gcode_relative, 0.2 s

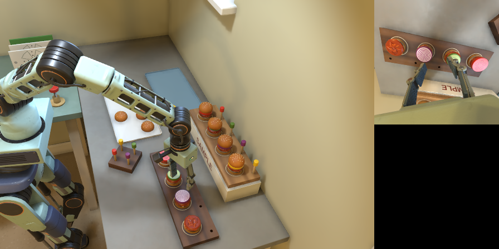R 563 -209 105, 6 4 -100, -60 80 -1, 66. Base. Camera 426 -918 1044, 15 71 -69, 99 -16 4

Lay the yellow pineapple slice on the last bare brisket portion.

G91 G1 X1.8 Y45.8 Z0.0 A-0.1 B0.2 C-2.7 S66.0
